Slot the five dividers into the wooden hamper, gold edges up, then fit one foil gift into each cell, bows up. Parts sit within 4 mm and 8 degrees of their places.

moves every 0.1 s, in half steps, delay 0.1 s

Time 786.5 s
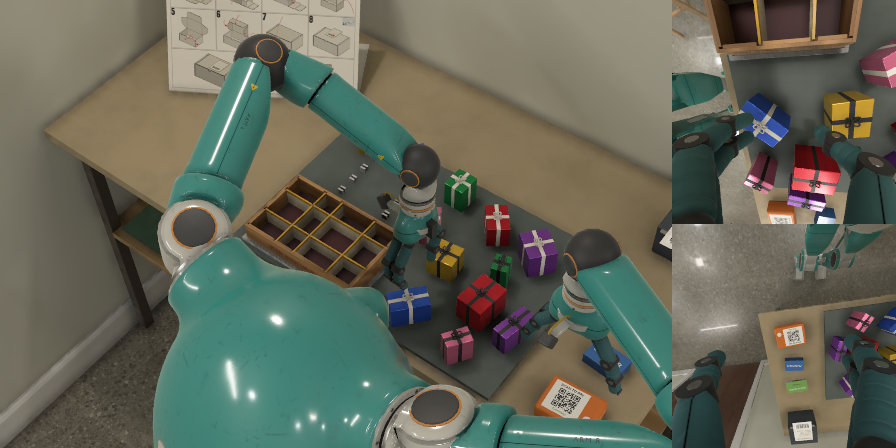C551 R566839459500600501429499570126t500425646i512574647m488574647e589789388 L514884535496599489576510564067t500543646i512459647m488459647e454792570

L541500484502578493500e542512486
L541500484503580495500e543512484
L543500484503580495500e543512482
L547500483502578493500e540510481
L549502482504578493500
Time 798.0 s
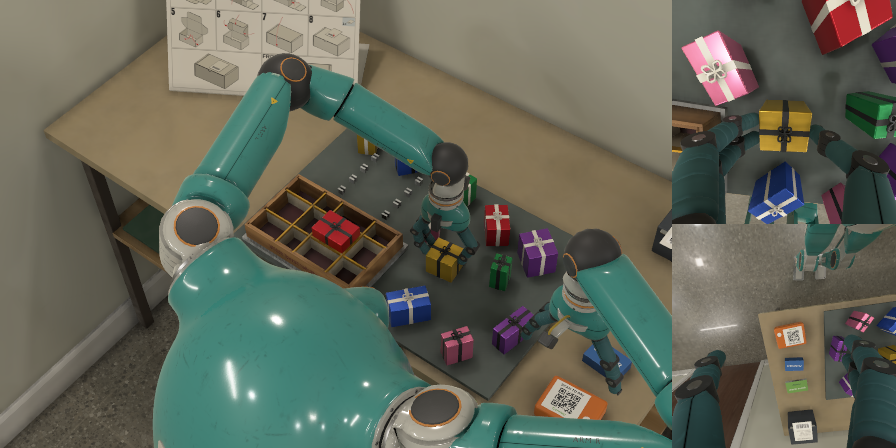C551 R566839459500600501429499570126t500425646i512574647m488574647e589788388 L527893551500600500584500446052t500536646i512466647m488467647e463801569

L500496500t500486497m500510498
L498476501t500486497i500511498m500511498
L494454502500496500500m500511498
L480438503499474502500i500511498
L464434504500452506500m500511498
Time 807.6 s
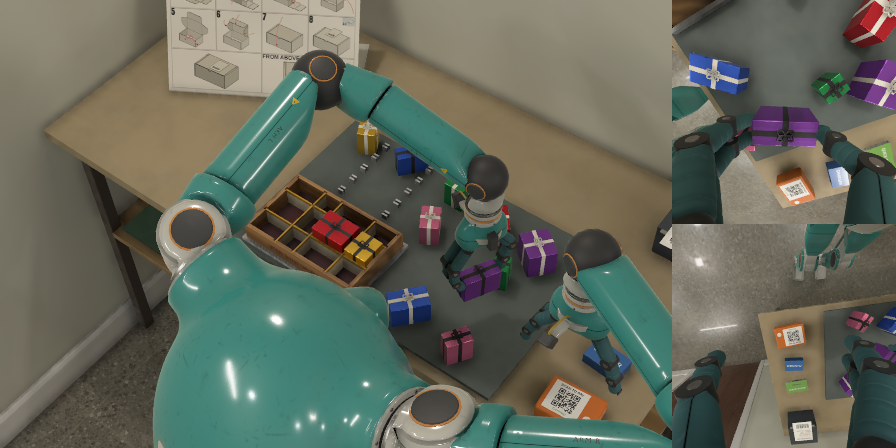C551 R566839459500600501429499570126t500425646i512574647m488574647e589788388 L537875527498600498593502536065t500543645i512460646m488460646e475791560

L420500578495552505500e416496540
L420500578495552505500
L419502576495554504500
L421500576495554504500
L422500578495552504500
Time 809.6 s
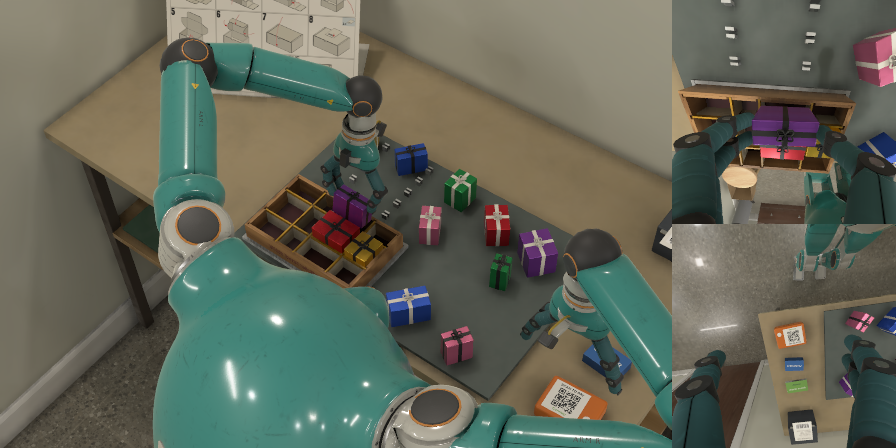C551 R566839459500600501429499570126t500425646i512574647m488574647e589788388 L486881576489599491578502437065t500543645i512460646m488460646e424795574

L506506500
L502506499501500496500
L497508497504500491500
L491510496507500488500
L488516495508500485500
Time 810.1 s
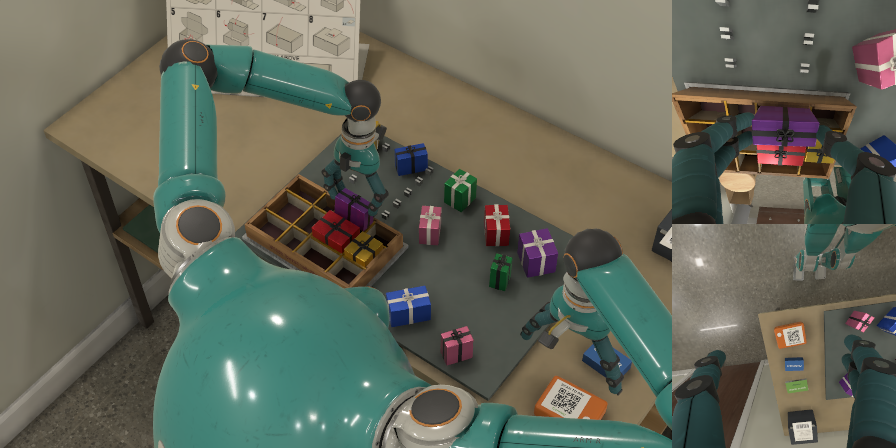C551 R566839459500600501429499570126t500425646i512574647m488574647e589788388 L487883576491599491578501437065t500543645i512460646m488460646e423796574

L491524496507500488500
L495528497504500493500
L498524501
L500518500
L500510500
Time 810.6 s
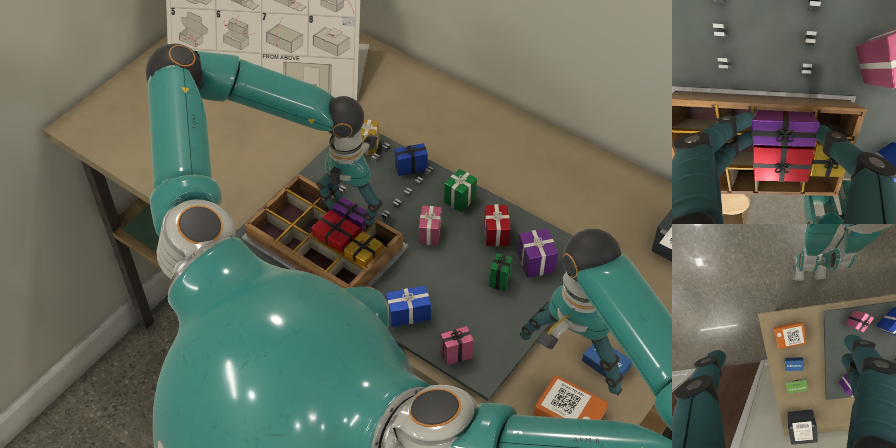C551 R566839459500600501429499570126t500425646i512574647m488574647e589788388 L485889575501600497578497437065t500543645i512460646m488460646e418798574

L500506500
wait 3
Lt500493500i500506500m500505500
L500498500t500499500i500501500m500501500
Lt500502500i500499500m500499500
L502494499t500502500i500497500m500497500
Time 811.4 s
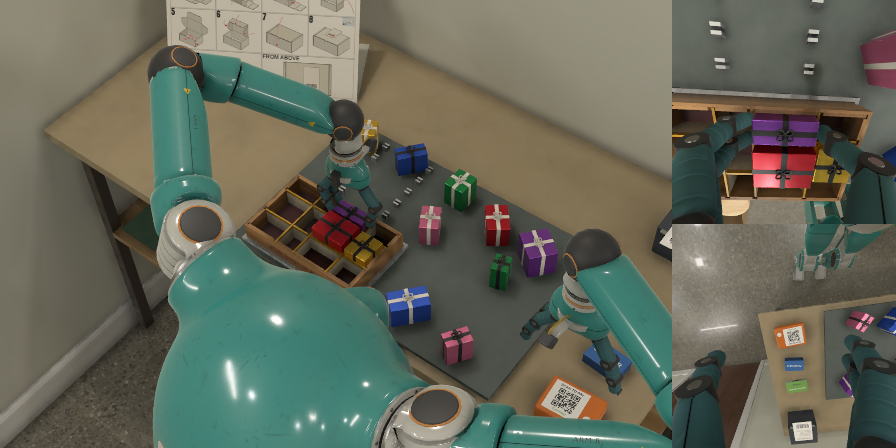C551 R566839459500600501429499570126t500425646i512574647m488574647e589788388 L485891575501600497578497437067t500544646i512460647m488460647e418799574

L503480503500504500500t500503500i500496500m500496500
L510468514500508500500t500507500i500492500m500492500
L530474540500518500500t500506500
L549488565502528499500t500503500
L559498579502538499500e564514507
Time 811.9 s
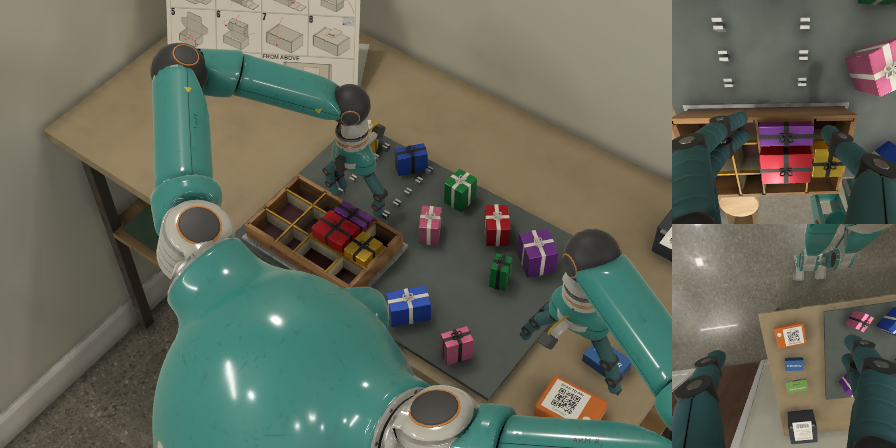C551 R566839459500600501429499570126t500425646i512574647m488574647e589788388 L490885581501600497571497429083t500551646i512452647m488452647e420797574

L560500583502544501500
L560500583504546501500
L560502581504546499500
L559500579504544499500
L556500576504538501500
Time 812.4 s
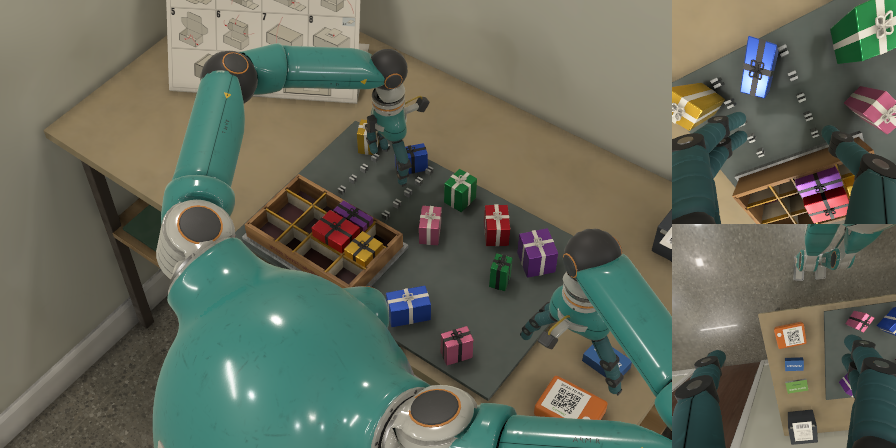C551 R566839459500600501429499570126t500425646i512574647m488574647e589788388 L506885603500600498537498407083t500551646i512451647m488451647e439804575

L544502560504526501500
L531500543504514501500
L515500523502506499500
L504500507
hold
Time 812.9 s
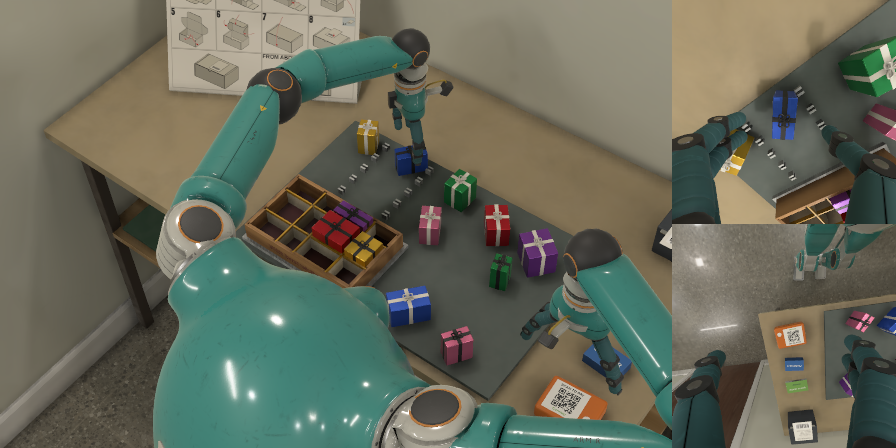C551 R566839459500600501429499570126t500425646i512574647m488574647e588788388 L515885615500600499521499402083t500551646i512451647m488451647e457811571

hold
Lt500494500i500504500m500504500
Lt500486500i500512500m500512500
Li500512500m500512500
Lt500492500i500512500m500512500
Lt500492500i500511500m500511500
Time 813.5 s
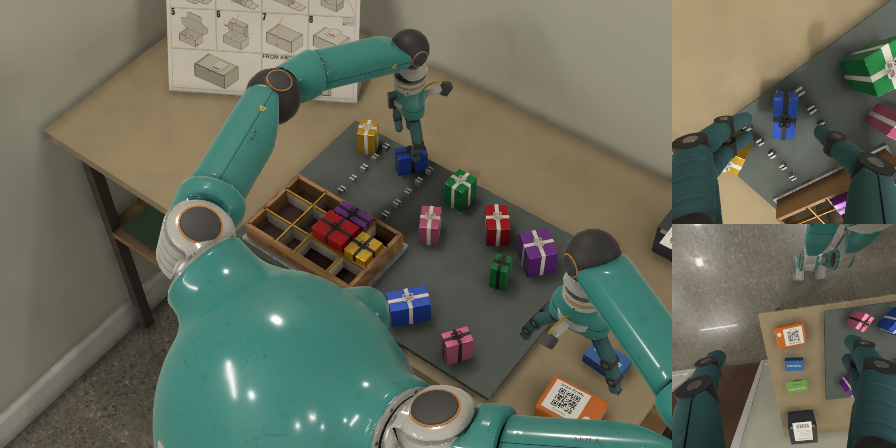C551 R566839459500600501429499570126t500425646i512574647m488574647e588788388 L515885615500600500521500402064t500540646i512459647m488459647e456811571

Lt500498500i500502500m500502500
Lt500492498i500505499m500505499
Lt500499500i500501500m500501500
Lt500495499i500505499m500505499
Lt500499501i500502501m500502501
Lt500496500i500503500m500503500
Lt500501500i500499500m500499500
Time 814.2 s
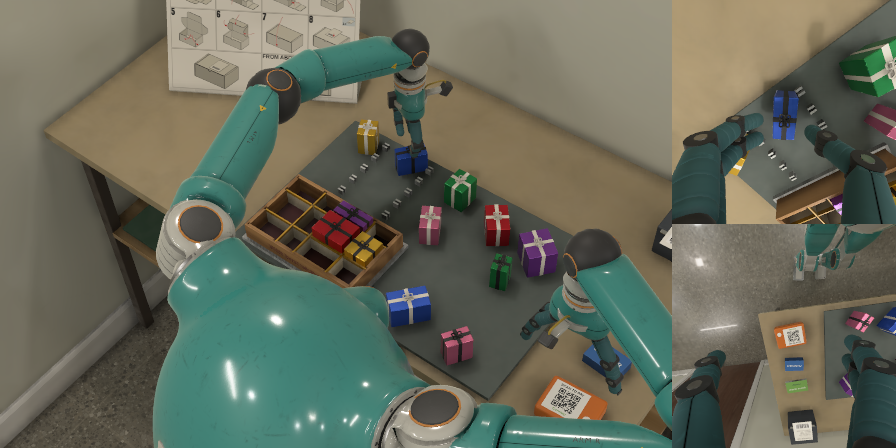C551 R566839459500600501429499570126t500425646i512574647m488574647e588788388 L515885615500600500521500402043t500530645i512470647m488470647e456811571

L500502500t500501500i500501500m500501500
L502516501502502499500t500501500i500499500m500499500
L504530501
L504534501
L502530501
L501518498
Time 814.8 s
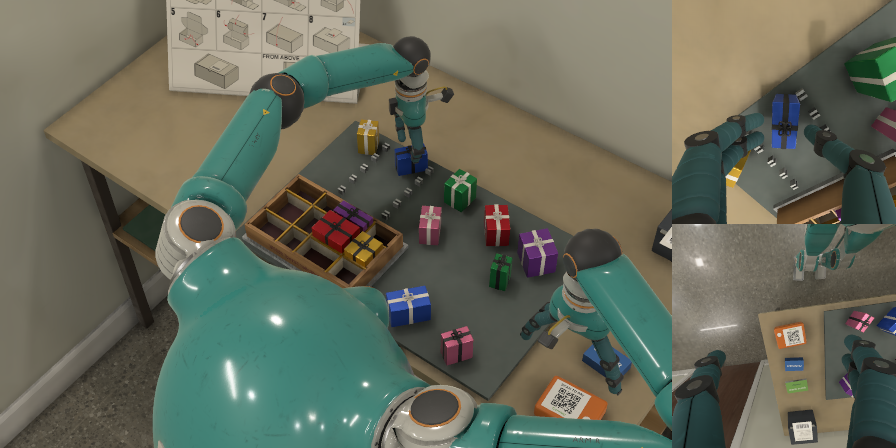C551 R566839459500600501429499570126t500425646i512574647m488574647e588788388 L516890615500600501520500402044t500531645i512470646m488470646e458814571

hold
hold
L499500502
hold
L500500500
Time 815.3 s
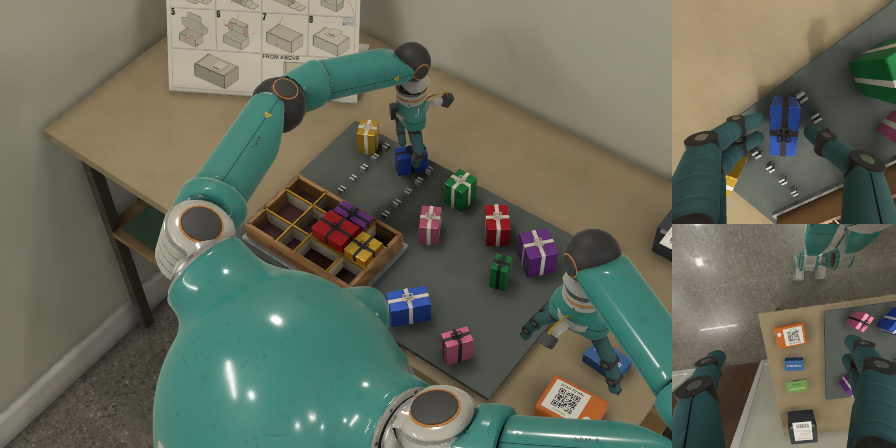C551 R566839459500600501429499570126t500425646i512574647m488574647e588788388 L516892615500600501520501402044t500531645i512470646m488470646e458816571

Lt500496500i500504500m500504500
Li500505500m500505500
Lt500496500
Lt500496500i500504500m500505500
Lt500496500i500504500m500505500
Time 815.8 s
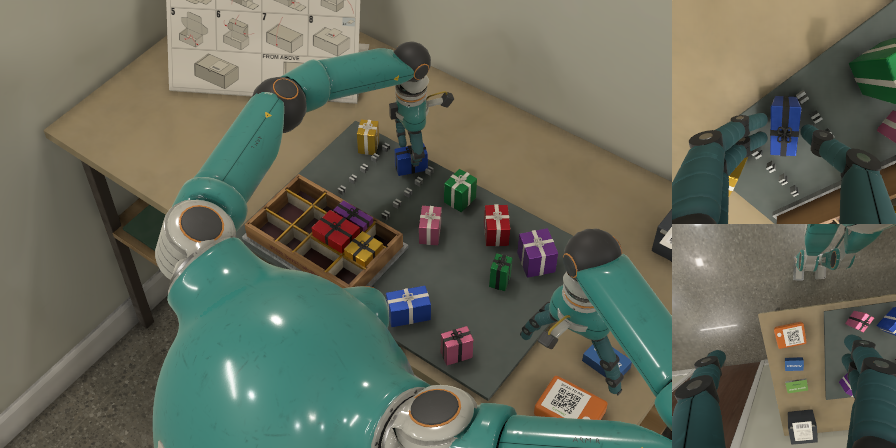C551 R566839459500600501429499570126t500425646i512574647m488574647e588788388 L516892615500600501520501402035t500527645i512474646m488474646e458816571

Lt500496500i500504500
Lt500496500i500504500m500505500
Lt500501500i500504500m500499500
Lt500498500i500501500m500502500
Lt500493498i500504499m500505499
Lt500487496i500507497m500509497
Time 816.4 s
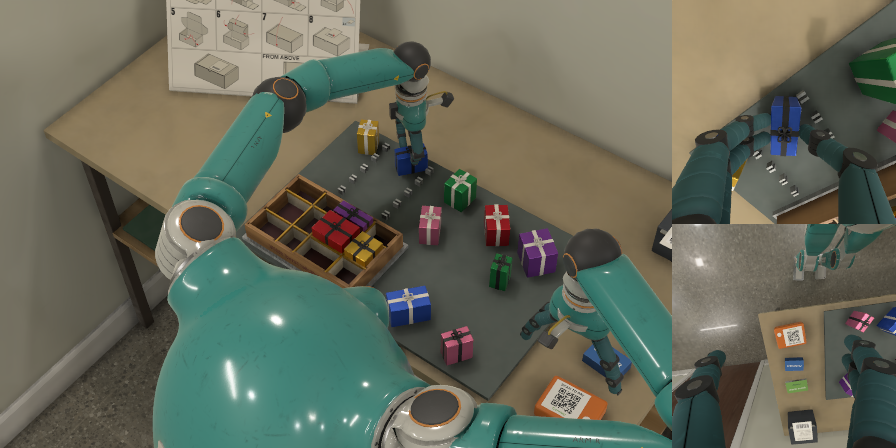C551 R566839459500600501429499570126t500425646i512574647m488574647e588788388 L516892615500600501520501402029t500524646i512479647m488478647e458816571

Lt500487496i500509497m500509497
L500496500t500487496i500510497m500511497
L498478499m500510497
L493456498500496500500
L475442490500476500500
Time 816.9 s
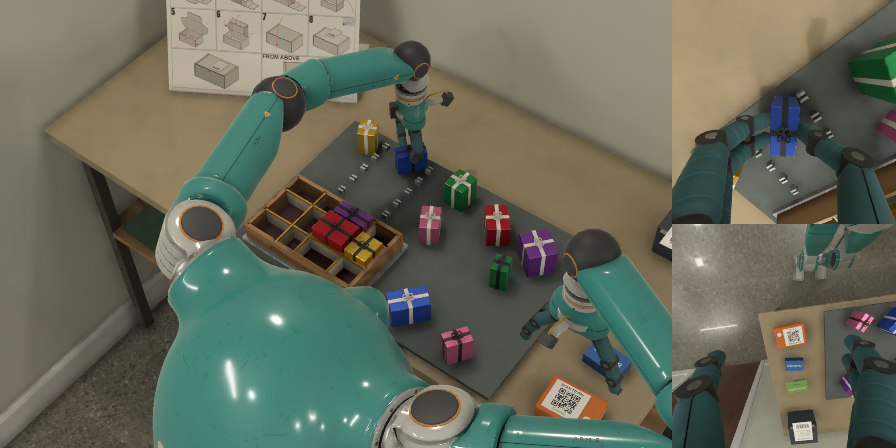C551 R566839459500600501429499570126t500425646i512574647m488574647e589788388 L516891615500600501520501402025t500522645i512479646m488479646e457814571

L453440482498452501500
L442452479496436501500e430448515
L442470477494428502500e436458509
L444484478495428504500
L447488480495428504500
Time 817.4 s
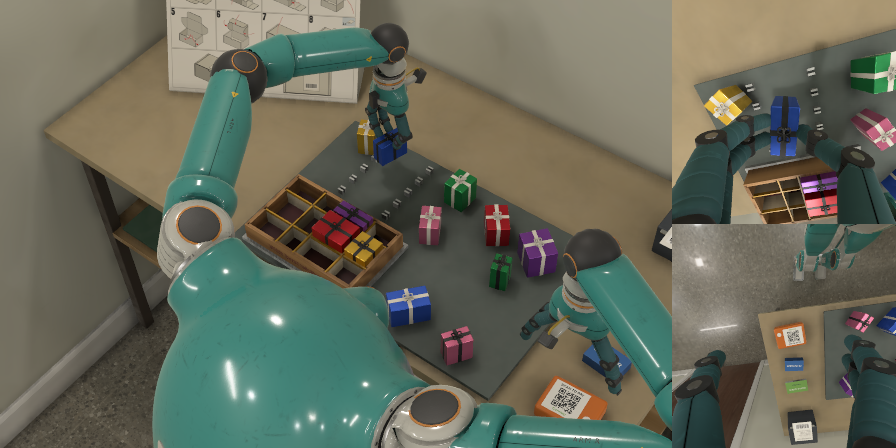C551 R566839459500600501429499570126t500425646i512574647m488574647e589789388 L505878611500600499555500416025t500521645i512479646m488479646e442802575

L447494480495426504500
L449496481497426503500
L451498480497428505500
L451500480495428505500
L449500481496426507500
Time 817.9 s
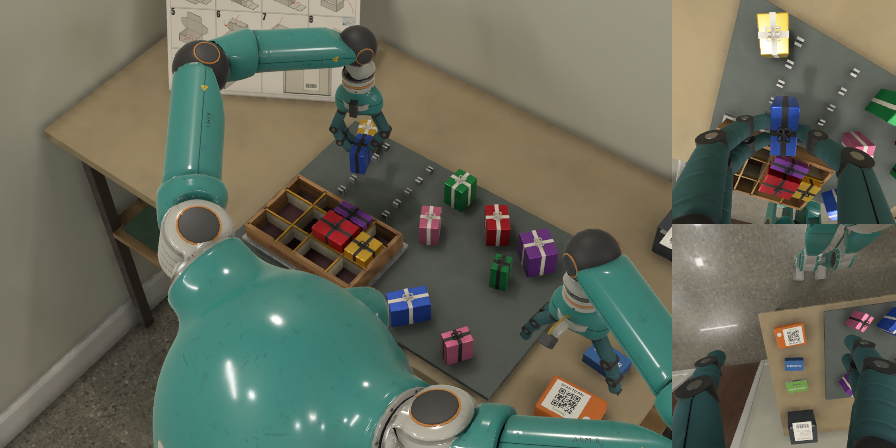C551 R566839459500600501429499570126t500425646i512574647m488574647e589788388 L490876605498600495597500476025t500521645i512479646m488479646e427797575

L447500481496426507500e459482493
L447500480496428507500e456480490
L444502478496428507500
L437502476498428509500
L435506475498430509500
